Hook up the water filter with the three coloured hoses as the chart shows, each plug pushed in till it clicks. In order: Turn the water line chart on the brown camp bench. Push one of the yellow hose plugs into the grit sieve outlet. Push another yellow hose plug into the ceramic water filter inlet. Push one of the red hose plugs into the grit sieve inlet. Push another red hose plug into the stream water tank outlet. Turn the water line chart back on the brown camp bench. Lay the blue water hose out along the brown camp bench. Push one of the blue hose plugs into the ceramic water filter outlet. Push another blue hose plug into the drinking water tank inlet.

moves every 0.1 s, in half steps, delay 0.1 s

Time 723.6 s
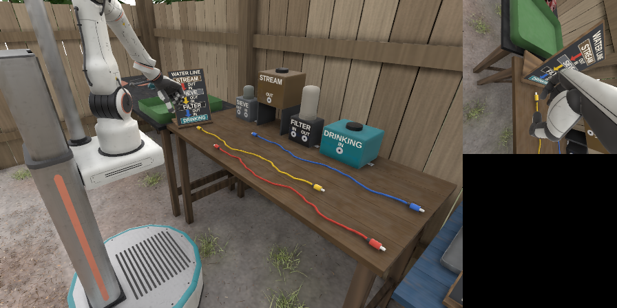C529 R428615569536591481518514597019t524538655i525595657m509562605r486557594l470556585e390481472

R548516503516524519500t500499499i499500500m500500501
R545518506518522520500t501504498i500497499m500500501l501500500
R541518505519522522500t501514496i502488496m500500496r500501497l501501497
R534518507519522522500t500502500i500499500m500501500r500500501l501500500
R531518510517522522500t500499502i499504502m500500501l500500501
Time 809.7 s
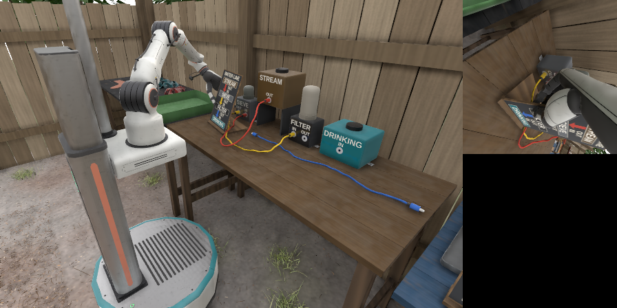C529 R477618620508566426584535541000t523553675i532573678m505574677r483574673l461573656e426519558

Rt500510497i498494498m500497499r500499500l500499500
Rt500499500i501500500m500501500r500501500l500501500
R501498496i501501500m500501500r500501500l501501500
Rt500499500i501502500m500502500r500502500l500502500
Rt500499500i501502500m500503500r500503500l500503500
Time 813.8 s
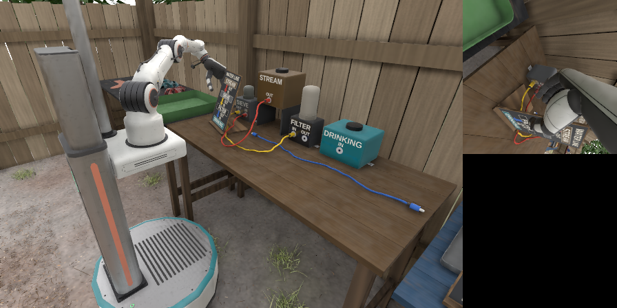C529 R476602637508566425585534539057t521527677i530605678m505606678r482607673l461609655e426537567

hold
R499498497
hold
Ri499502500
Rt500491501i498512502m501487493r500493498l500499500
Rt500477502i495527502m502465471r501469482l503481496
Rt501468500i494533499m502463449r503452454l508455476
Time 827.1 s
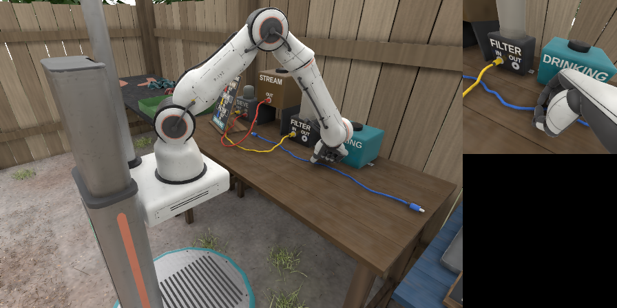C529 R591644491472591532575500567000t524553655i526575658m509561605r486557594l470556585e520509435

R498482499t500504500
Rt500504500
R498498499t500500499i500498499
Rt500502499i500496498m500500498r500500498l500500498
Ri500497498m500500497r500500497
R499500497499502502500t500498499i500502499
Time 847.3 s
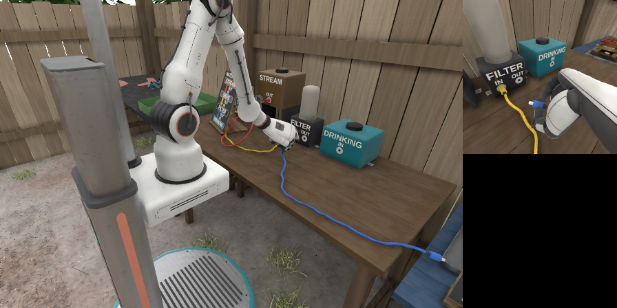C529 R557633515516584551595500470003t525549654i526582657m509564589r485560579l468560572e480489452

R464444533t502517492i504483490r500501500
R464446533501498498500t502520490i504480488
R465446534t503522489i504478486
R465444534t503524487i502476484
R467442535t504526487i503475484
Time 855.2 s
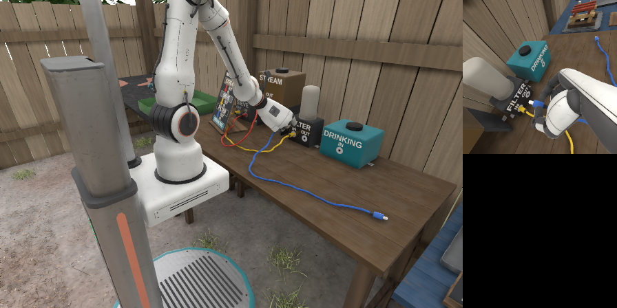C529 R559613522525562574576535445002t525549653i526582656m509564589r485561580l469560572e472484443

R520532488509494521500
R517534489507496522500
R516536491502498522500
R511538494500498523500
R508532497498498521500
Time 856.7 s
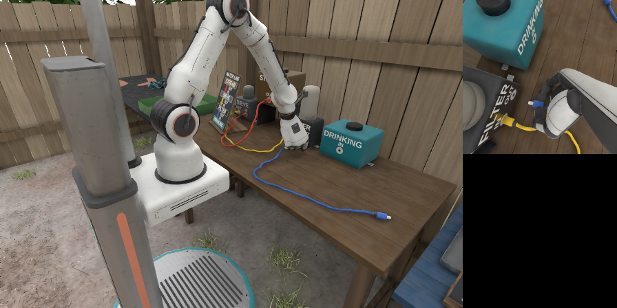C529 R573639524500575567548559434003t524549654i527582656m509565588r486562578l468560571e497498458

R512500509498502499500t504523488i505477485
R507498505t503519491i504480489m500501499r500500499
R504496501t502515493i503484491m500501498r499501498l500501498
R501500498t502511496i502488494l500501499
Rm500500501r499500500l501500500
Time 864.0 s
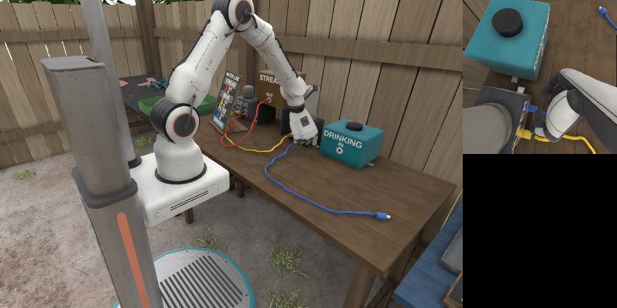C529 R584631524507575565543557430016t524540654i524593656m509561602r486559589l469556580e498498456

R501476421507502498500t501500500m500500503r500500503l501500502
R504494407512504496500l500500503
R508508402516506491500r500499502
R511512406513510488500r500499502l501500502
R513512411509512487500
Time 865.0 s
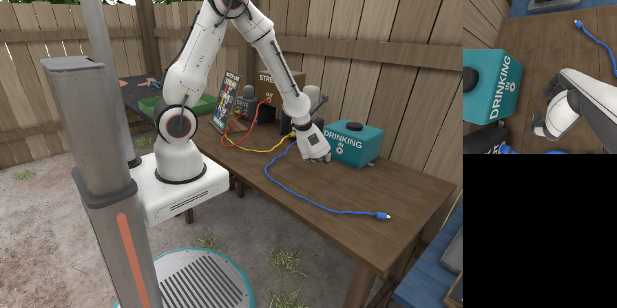C529 R590631488525564573544560433017t524540654i524593656m509561605r486557594l470556584e494491440

R506502474500506496500
R503502480
R501498487499502497500
hold
hold
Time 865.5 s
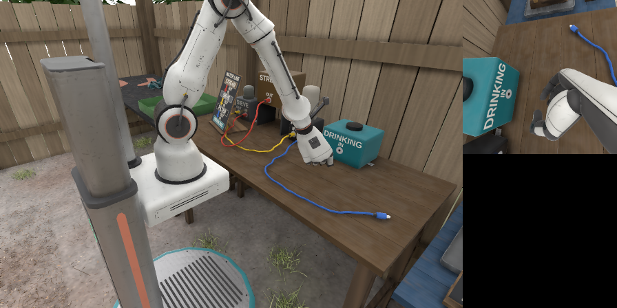C529 R591631484528563572544559432017t524540654i524593656m509561605r486557594l470556584e495491439

hold
R505498482
R510496468497502497500
R512496468
R509498476499504497500
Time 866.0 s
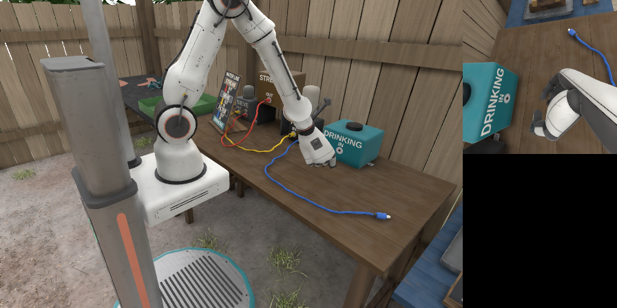C529 R593631479530564571544557431017t524540654i524593656m509561605r486557594l470556584e495491437

R508500479499504497500
R506498479497504497500
R506498479
R507498481494504498500
R507498481494504498500
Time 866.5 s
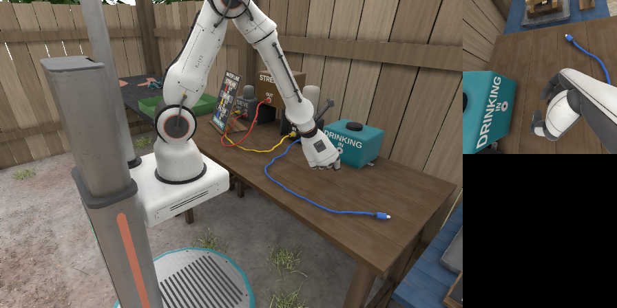C529 R595631474532564570544556429017t524540654i524593656m509561605r486557594l470556584e496491436

R509498478493506497500
R511498472492508499500e502500501
R512500468490510498500
R511496461489510500500
R517484455490510498500
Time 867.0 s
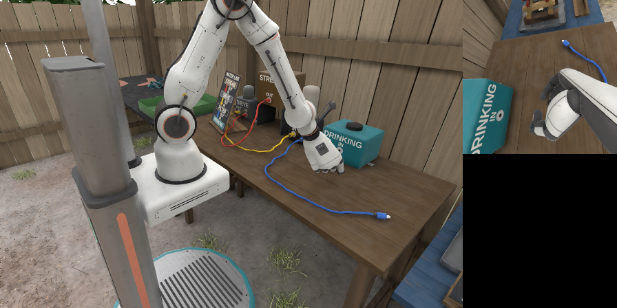C529 R598631468537566565542551425017t524540654i524593656m509561605r486557594l470556584e496491436

R520496441485514499500
R528498434479518498500
R529500430475520499500
R530500428474520501500
R532498429471520504500
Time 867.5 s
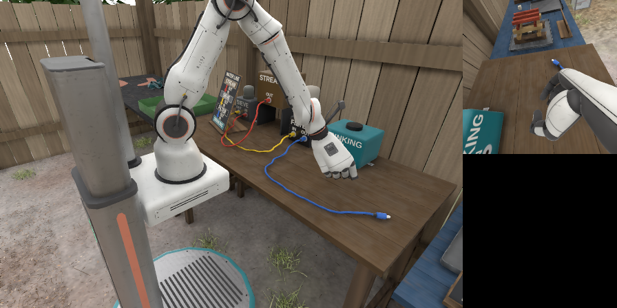C529 R606631450546576546529536411017t524540654i524593656m509561605r486557594l470556584e499493435

R535496432468522505500
R535496436468520505500
R538494440467518507500
R542492441469518509500
R545492445468518511500
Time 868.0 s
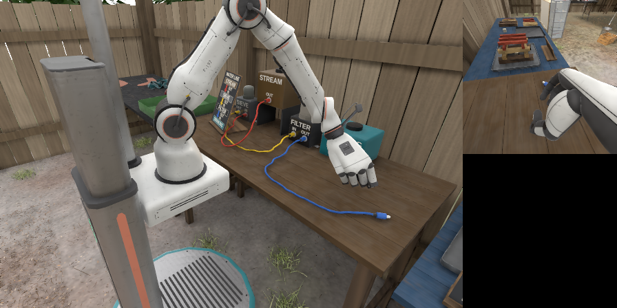C529 R616631430545588514512510401017t524540654i524593656m509561605r486557594l470556584e508499437

R546492447468516511500
R547494450469514514500
R541500454472512517500
R536506458475510516500
R526514467480506514500
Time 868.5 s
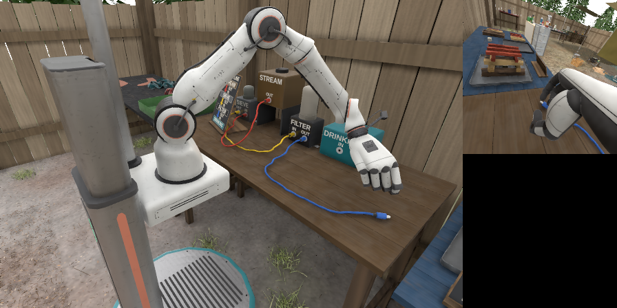C529 R627631416531594486501485401017t524540654i524593656m509561605r486557594l470556584e523513440

R511520476486502509500
R503516486492500505500
R500508496495498502500
R498502499
hold
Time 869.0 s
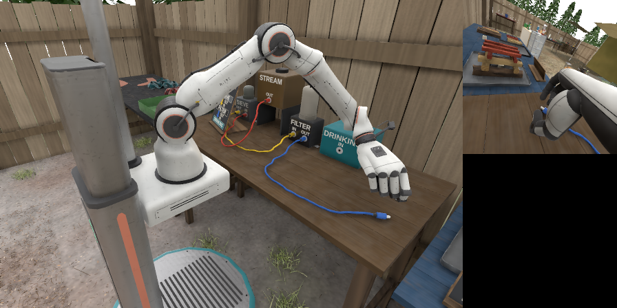C529 R629635412525594478502477403017t524540654i524593656m509561605r486557594l470556584e527519441

hold
hold
hold
R497496501
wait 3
R508482507499500502500
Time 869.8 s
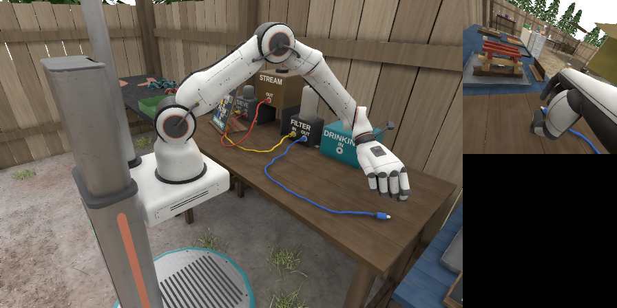C529 R629635412525594478502477403017t524540654i524593656m509561605r486557594l470556584e527519441

R515468512499498504500
R509472510497496501500
R497486501498496499500
R491496496503500497500
R490502494507502494500
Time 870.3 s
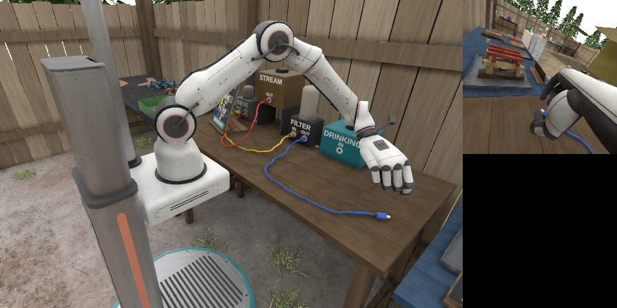C529 R630630414525594479504477403017t524540654i524593656m509561605r486557594l470556584e526517441

R490516492503502497500
R493524495499500502500
R494522498
hold
R496500499
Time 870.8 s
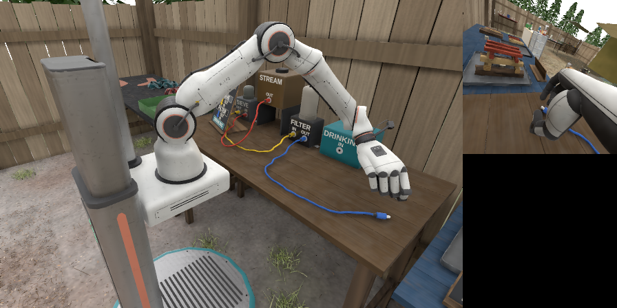C529 R629635413525595479503478403017t524540654i524593656m509561605r486557594l470556584e527518441

R498498499
hold
hold
R508482507499498502500
R515468512497498503500
R510470508497498503500
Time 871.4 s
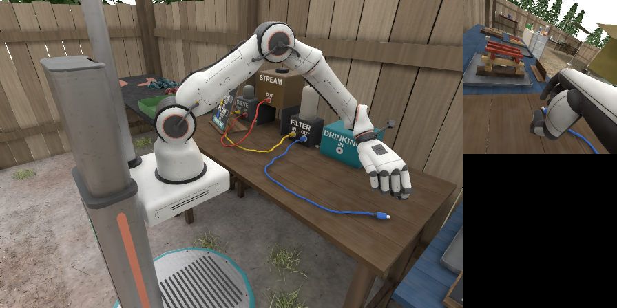C529 R631632414525595479504477403017t524540654i524593656m509561605r486557594l470556584e527518441

R497486497
R491496490501500496500
R487506491505504493500
R488520493
R491526495500500500500
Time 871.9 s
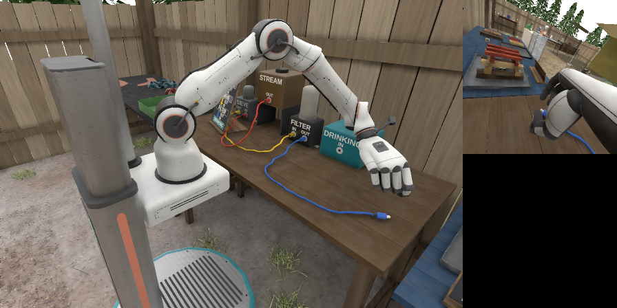C529 R629632413526594480503478402017t524540654i524593656m509561605r486557594l470556584e526517440

R494520498
R496508499
hold
hold
hold
R508484507499498502500
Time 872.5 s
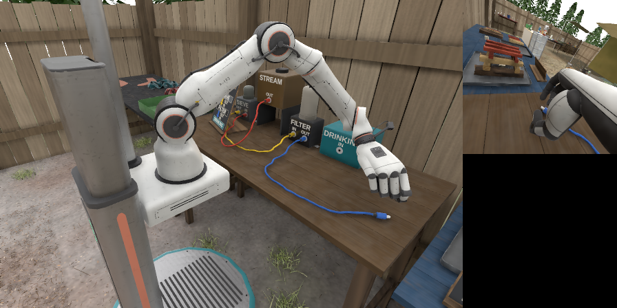C529 R629635412526594479503478403017t524540654i524593656m509561605r486557594l470556584e527518440

R514470514499498504500
R507472509497498501500
R496486500
R490496494501502496500
R488502491504504495500
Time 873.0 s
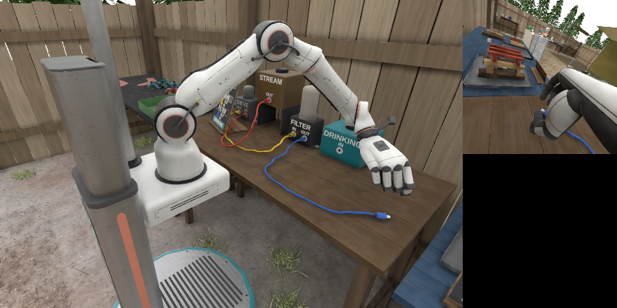C529 R630631414525594479505477403017t524540654i524593656m509561605r486557594l470556584e526517441

R490516492
R493526495499500502500
R496522499
R498508499
hold
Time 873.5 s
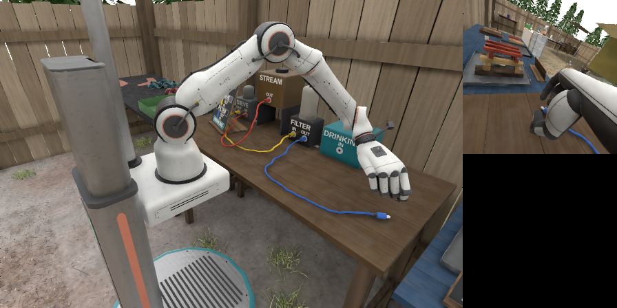C529 R629636412525594479503478403017t524540654i524593656m509561605r486557594l470556584e527519441

R496498499
hold
hold
R482502491506508502500
R467506481510518506500
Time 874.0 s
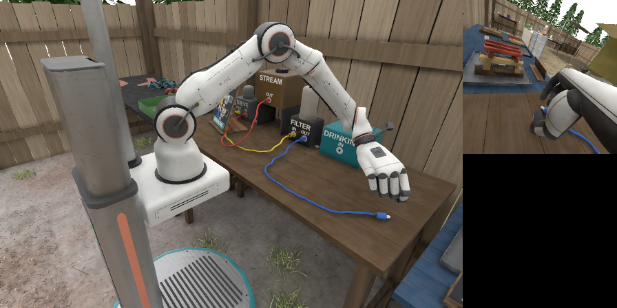C529 R628636412525595479503478402017t524540654i524593656m509561605r486557594l470556584e527518440

R460508476512522507500
R460508476512524507500i500501500
R454516474512524507500t500503500i500498500m500500499r500500499l500500499
R450526474512524509500t500502500m500501500r500500501l500499500
R460528480508516507500t500502500r500500499l500500499
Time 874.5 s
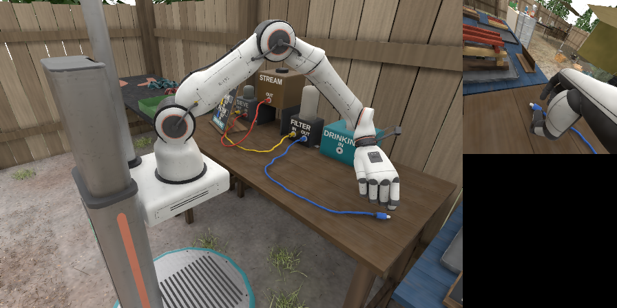C529 R617640406516598486483489402015t525541654i524593656m509561605r486557593l470556584e527517435

R474526490505508504500t500506498i501495498m500500497r500500497l500501497
R485518499t500499500i500499500m500500501r499500500l500500501
R491510501t500504498i501495498m500500499r500500499l501500499
R494504500t500499501i500500501m500500502r500500502l501500502
Rt500503501i500497501
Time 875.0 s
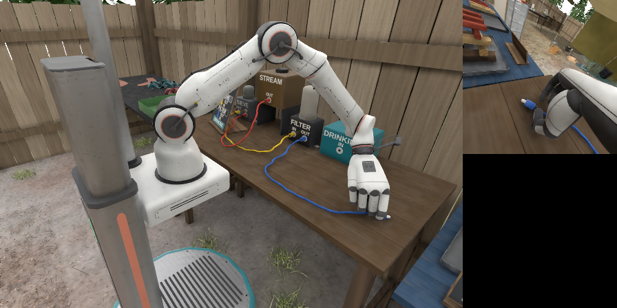C529 R612645404513598488477491403009t525545653i525588655m509562604r486557592l470556583e528518435

Rt500502502i500497502
Rt500504501i500496501
Rt500503500i501495500
Rt500503500i501495500
R503488499t500503500i501495500
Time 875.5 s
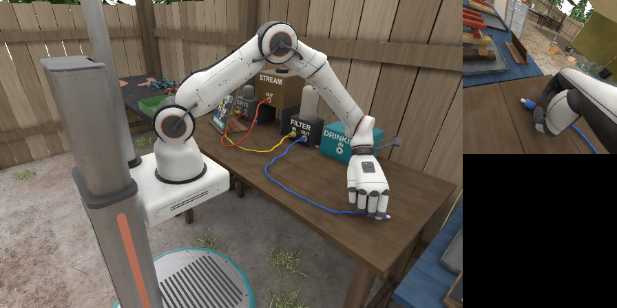C529 R612646404513598488478491403003t525549655i526584657m509561605r486557594l470556585e528518435

R506478500t500503500i500495500
R511468500t500504500i500495500
R511466498t500504500i501495500
R511468498t500504500i501495500
R507476498t500504500
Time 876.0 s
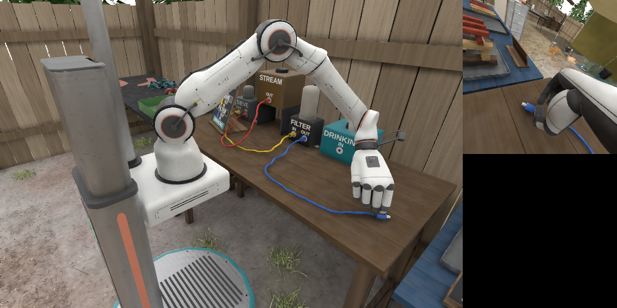C529 R614639404513598488478491403000t525554655i527576657m509561605r486557594l470556585e526517434

R502486501t500504500
Rt501506497i501494496r500500499l500500499
Rt500502498i500496498m500500495r500500496l501500496
R498498499i500497498r500500496
R498496499i500498499r500500497
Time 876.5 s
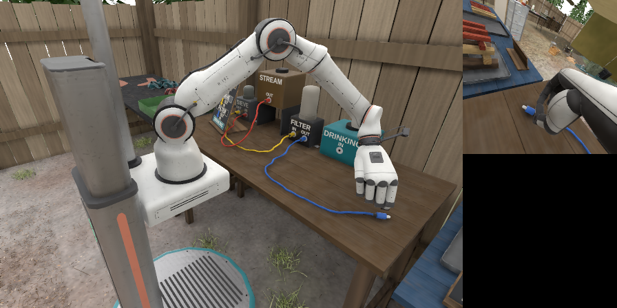C529 R615637404513599488478491403000t525556655i527574657m509562602r486557591l470556582e526516434

R497484501500502494500t500497500i500504500m500499500r500500499
R495470502498502489500t500489500i499513500m500500503r500500502l500500502
R490478503497500480500t500484502i498519500r500500503
R489494506497500473500t500487501i498515500m499500503r500500503l500500503
R488502508497498469500t500494500m499500503r500500502l500500502
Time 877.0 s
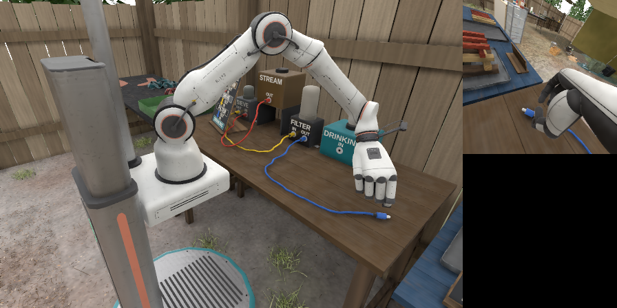C529 R615633404524596487476493403011t524543656i525590657m509561603r486557592l470556583e521510435

R488502508498498465500t500498499
R486508508500500468500t500500499m500501501
R488518508500500472500
R491528507501500481500
R494530504
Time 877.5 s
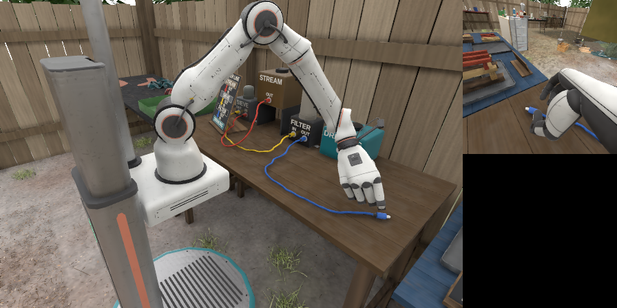C529 R614636406550586487476499403017t524540654i525594657m509562605r486557593l470556584e518507436

R496520500
R498508499
hold
R498500499
R498500499501500498500
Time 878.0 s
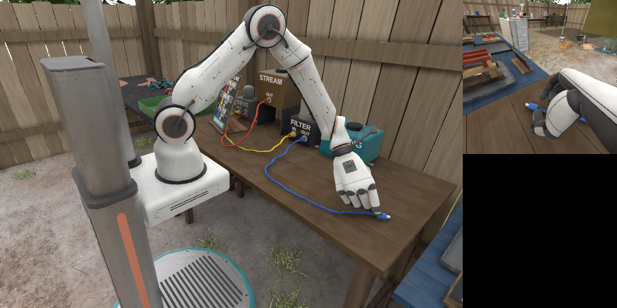C529 R614640407551585487476500403017t524540654i525594657m509562605r486557593l470556584e519509437

hold
hold
R507510492
R517526485
R518534486t500502499i500498499m500500499r500500499
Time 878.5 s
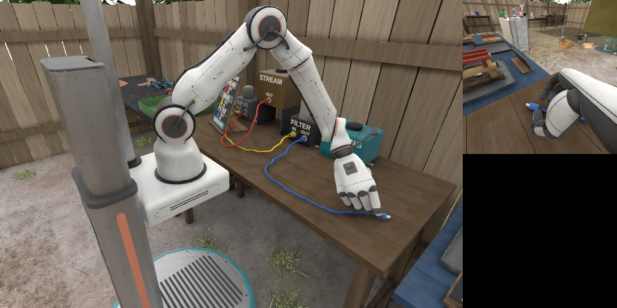C529 R616643405552585487476500403017t524540654i525594657m509562605r486557593l470556584e522511436

R514532491500500500500t500502500i500498500m501500500r500500501
R505526493t500503499i500497499m500500499r500500499
R501518496t500500501i500499500m500500501r500500501
R499512497t500501500i500498499m499500500r499500500
R498508499t500507498i501493497m500500497r500501497l500500497
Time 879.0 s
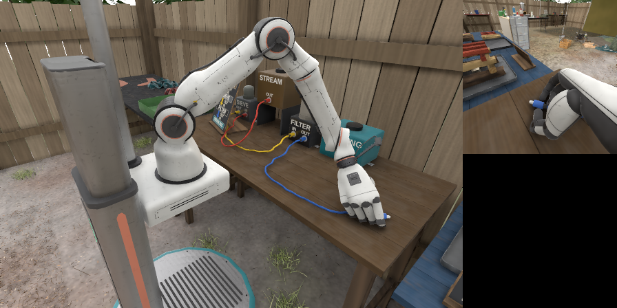C529 R618649404552585487476500403013t525542654i525592656m509562605r486557594l470556584e526516436

R498510499t502517494i503483493m500500495r500500496l501500496
Rt502525489i504476488m500500495r500500496l501501496
Rt502521491i504480491m500500495r500500496l501501496
Rt502521491m500500496r500500496
Rt501521491i502480490m500500496r500501496l501501497
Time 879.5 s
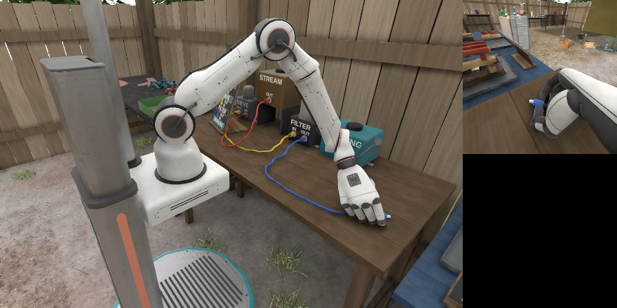C529 R618650404552585487476500403000t526551652i536583654m509562597r486557587l470557578e526516436

Rt502523488i494480489m500500496r500501496l500501497
R496498499t502523488i493480489m500500496r500501496l500501497
R494486498i499477488m500501496r499501496l500501497
R496470499
R497460501t503520490i500480489m500501497r500501497l500501498
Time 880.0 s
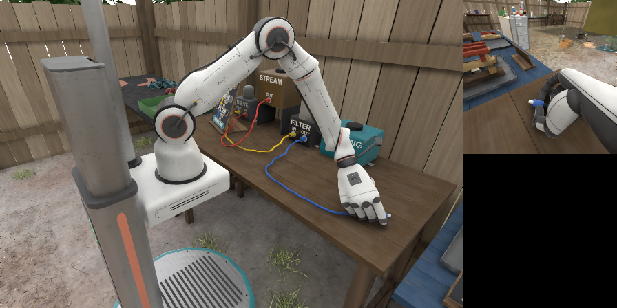C529 R618647403551585487476500403000t524551653i528584655m509563591r486558581l469559574e524514435

R497464501t503516493i501483492m500501497r500501497l500501497
R498474499t503512494i495489494m500501497
R500486500t505510495i491493497m500502498r499502499l500501499
R500494500m500501500
hold
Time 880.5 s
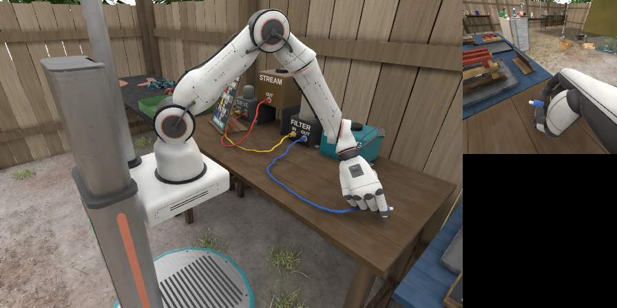C529 R618642404551585487476500403003t524550654i526583656m509565587r486560578l468560571e522511435

hold
Ri502490495m500499501l501499501
R496492509500498500500
R494480526501492503500
R490476548501486503500t502512494i502488494r500501500
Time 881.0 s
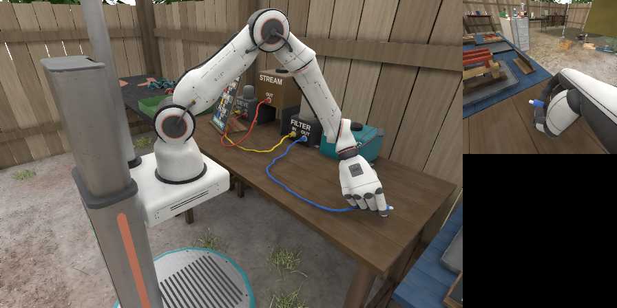C529 R618640406551585489478500402002t524550654i526583656m509564588r485561579l469560572e520510436

R485482567502478505500
R482490585504474506500t502511495i502490495
R481494593504472506500t502513494i502487494m500500501
R480498597502470505500m500501500
R480498597504468506500t502511495i502490495
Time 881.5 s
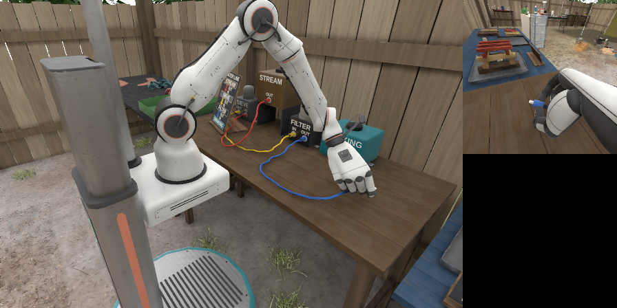C529 R613638430548588502502502400002t524550654i525583656m509564589r486561579l469560572e513504442

R479496599504468506500
R479496599505468504500t502513494i502487493
R478498601505468504500
R480496597505468504500
R480496597505466504500t503516493i503485492
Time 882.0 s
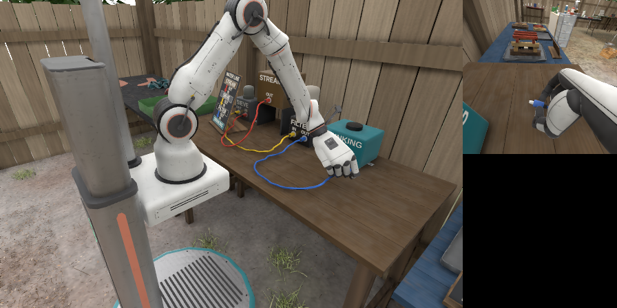C529 R607638458541589518531505405003t523550654i526583656m509565588r486561579l469560572e507501449

R479498599505464504500t503519491i504482490
R484498597505468504500t503521489i504480488
R494498588503472503500t504523488i504478487m500499501
R503498565504480501500t505524487i501477486
R510496540504488501500
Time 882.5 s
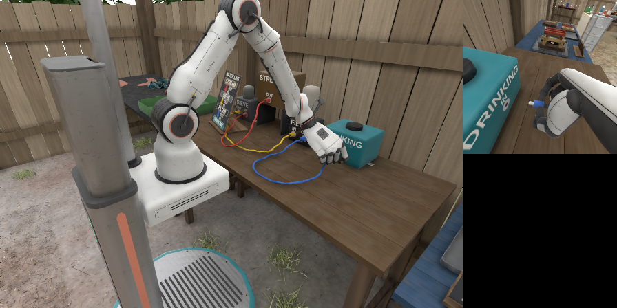C529 R604638483532590529555508417001t521551653i526583655m509564589r486561579l469560572e504501454

R513496522502494501500
R508498512t506523488i505479488m500500499
R504498506t505519491i503483491m500501498r500501499l500501499
R503498503t505515493i503486493m500501497r500502497l500501498
Rt504510495i502490496r499501498
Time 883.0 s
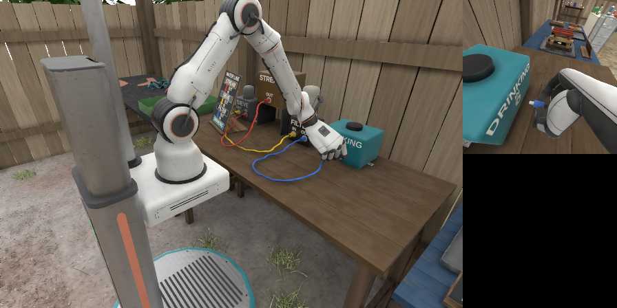C529 R606638487530590531557509418002t522550654i526583655m509565587r486562578l468561571e505502455

Rt503510495m501500500r499500500l501500500
Rm500500502l501499501
hold
hold
R505498504r500500501l501500501
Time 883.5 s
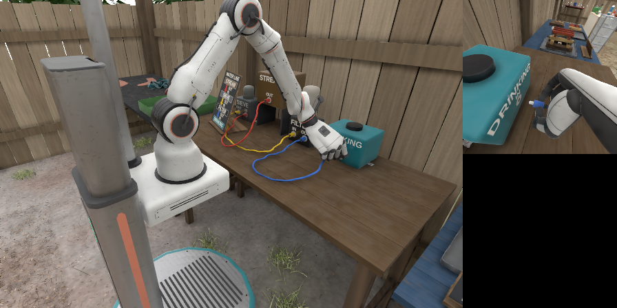C529 R606638487530590531557509418003t523550654i526583656m509565588r485562578l468560571e505502455

R512498509500498500500
R515498512
R513498511
R513498511
R513500511
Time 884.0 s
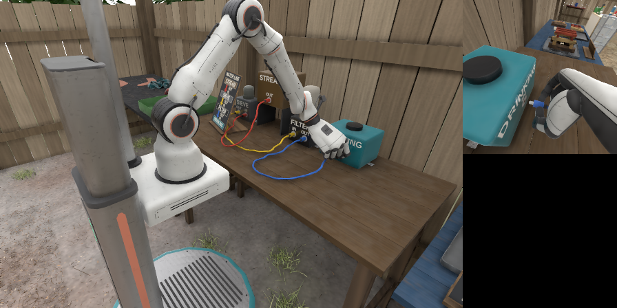C529 R610638490530590531558509419003t523550654i526583656m509565588r485562579l468560572e507504457

R513498509
R512496509
R508496507500502500500
R506494507500504500500
R506494507t503512494i502489494m500499501
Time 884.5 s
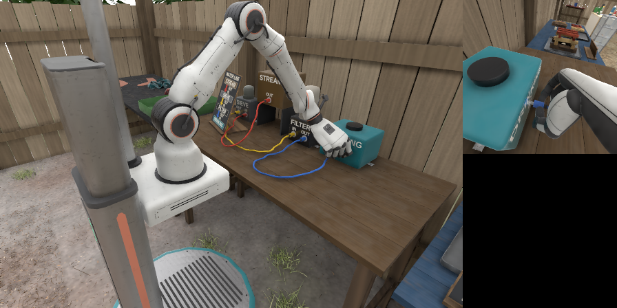C529 R613638492530590530556509418003t522550653i526583656m509565588r485562579l468560572e508506458

R506494507501502498500t503515493i502486492
Rt504517492i503484491
Rt505520491i504481490
Rt505522489i504479488
Rt505524487i503477486
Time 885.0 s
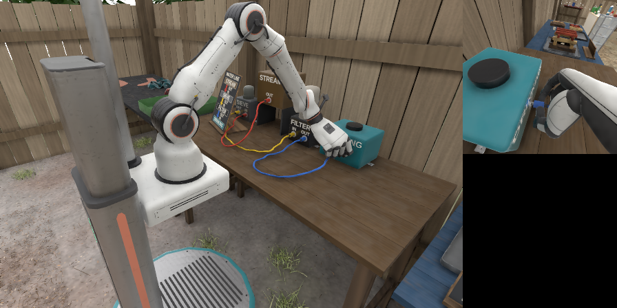C529 R613638492531590530555509417001t522551654i530583656m509564589r485562579l468560572e508506459

hold
Rt506526486i502475486
hold
R500496504500506500500
R498498510500514500500
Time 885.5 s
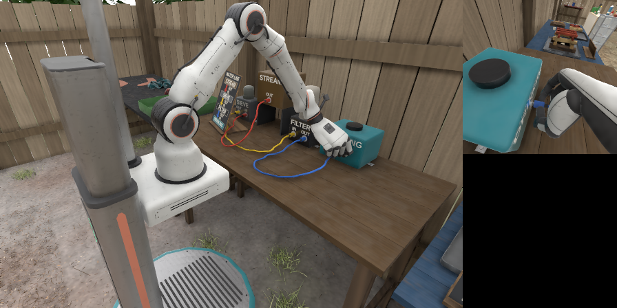C529 R614637493531590530554509416001t521551654i527583656m509564589r485562579l468560572e509507459

R501498513500514500500
R506496513500510500500
R509496514
R511494515500504500500
R513494516
